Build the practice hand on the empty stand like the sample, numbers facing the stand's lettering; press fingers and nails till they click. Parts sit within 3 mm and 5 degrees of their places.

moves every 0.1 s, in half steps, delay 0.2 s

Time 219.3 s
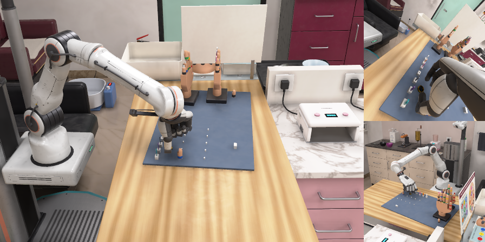C530 R486701550501600504511496599025t523534654i523599657m509562605r486557594l470555585e401611566

R499518499
R500512500
R499506501
hold
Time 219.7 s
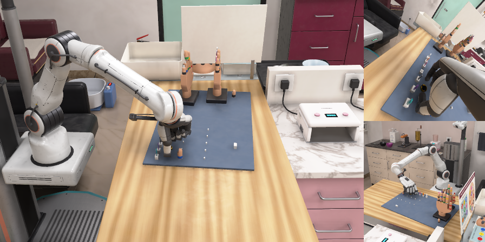C530 R486705550501600504511496599025t523534654i523599657m509562605r486557594l470555585e401611566

hold
Rt501506501i501495500
hold
Rt501505500i501495499
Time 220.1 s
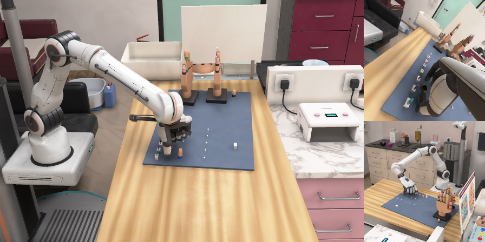C530 R486705550501600504511496599025t523534654i523599657m509562605r486557594l470555585e402612566

Ri500495500
Rt500502500i500495500
Rt500502500i500495500
Rt500503500i500495500
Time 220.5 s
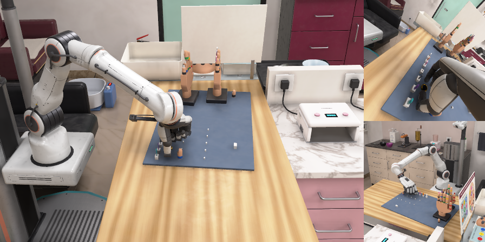C530 R486705550501600503511496599016t524539654i524592657m509562605r486557594l470555585e402612566

Rt500504500i500495500
Rt500504500i500495500
Rt500504500i501495500
Rt500504500i501495500
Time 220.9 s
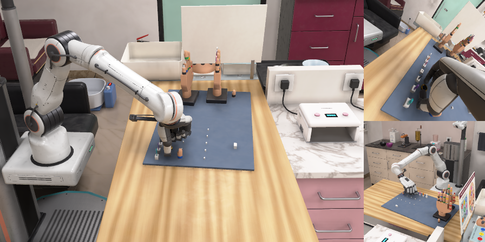C530 R486705551501600504511496599010t524542655i525587657m509562605r486557594l470555585e402612566

Rt500499500i500499499
Rt501505497i501494496m500500498r500500498l500500498
Rt502511495i502488494m500499495r500500496l501500496
Rt502515494i503486493r500500496
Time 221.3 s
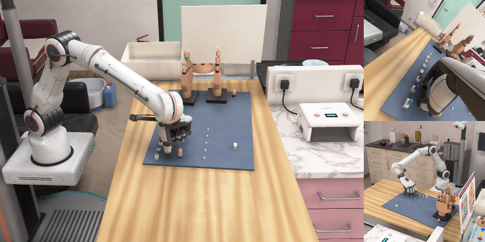C530 R486705551501600504511496599007t524544655i525585657m509562605r486557593l470555585e402612566

Rm500500495r500500496l501501496
R497494500t502517493i503484493m500500495r500500496l501501496
R499488501m500500496r500501496
R500474506500504500500t502513495i501488495m500500496r500501496l500501497
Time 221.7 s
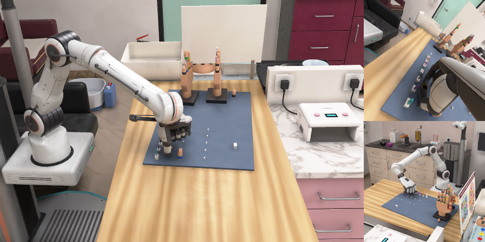C530 R486705550501600504511496599006t524545654i527583656m509561599r486557588l470556579e402612566

R502458511501508501500t502509496i500492496m500500496r500501496l500501497
R504446526501514504500m500500496r499501496l500501497
R507442547501522507500m500501497r499501497l500501497
R511440566501526507500t502511495i501491495m500502498r499502498
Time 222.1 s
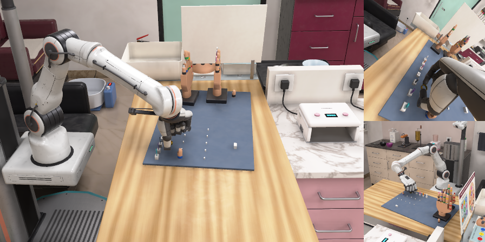C530 R486699552500600504516496599006t524545655i526583657m509561593r486558583l470558575e400610567

R513440577503530506500t502512495i501489494m500502498r500502498l500501499
R514444584504532507500t502514494i502488493m500502498l500501499
R514450587504534507500t502516493i503486493r500502499
R515452586505536506500t502517492i503485492
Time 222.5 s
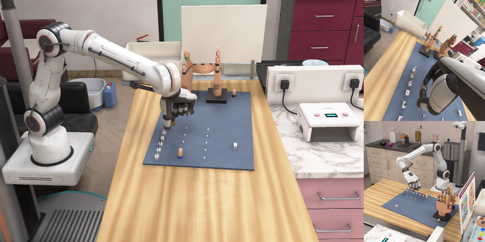C530 R489686567495600506536496593007t525545655i525583657m509563590r486560580l469559573e394606574

R514454587507536505500
R515458586507536505500
R515460586508536506500
R515460586508534506500
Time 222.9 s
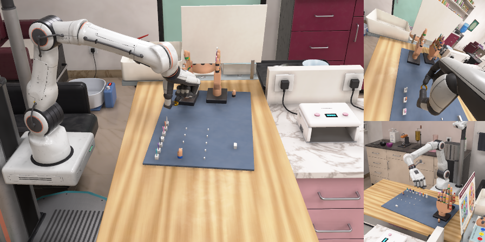C530 R493676586491599511560496580007t525545655i526583657m509564589r486561579l469559572e386603581

R512464586508534503500
R512464588508536503500
R512464588508536503500
R514464590510536502500
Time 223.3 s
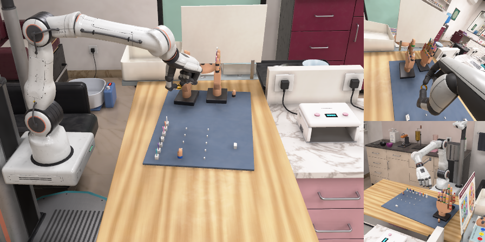C530 R496668606490598519579496561007t525545655i526583657m509564589r486561579l469559572e379601586

R515466591508536500500
R515468589508532500500
R512470586508530500500
R512476576507526499500
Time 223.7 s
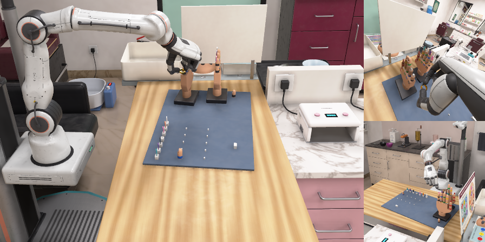C530 R500660626493596527592496538007t525545655i526583657m509564589r486561580l469559572e373600589

R509482561506520497500
R506490543504516499500
R503494524504510499500
R501498510504506499500
